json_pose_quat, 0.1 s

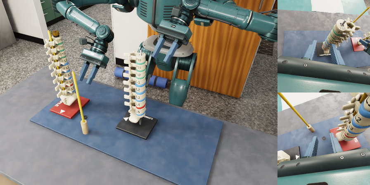R 523 -139 174, 72 -7 -69, -9 -100 1, 35. L 459 162 324, 69 -17 -70, -24 -97 0, 40. Base. Camera 1103 404 701, -70 -36 -61, -45 89 0
{"right": {"position": [0.523, -0.139, 0.174], "rotation": [0.021, 0.918, -0.041, 0.393], "gripper": 0.035}, "left": {"position": [0.459, 0.162, 0.324], "rotation": [0.048, 0.915, -0.112, 0.386], "gripper": 0.040}, "base": [0.000, 0.000, 0.000]}

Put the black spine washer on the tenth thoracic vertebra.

{"right": {"position": [0.546, -0.132, 0.133], "rotation": [0.053, 0.912, -0.115, 0.390]}, "left": {"position": [0.464, 0.178, 0.275], "rotation": [0.072, 0.905, -0.172, 0.382]}}
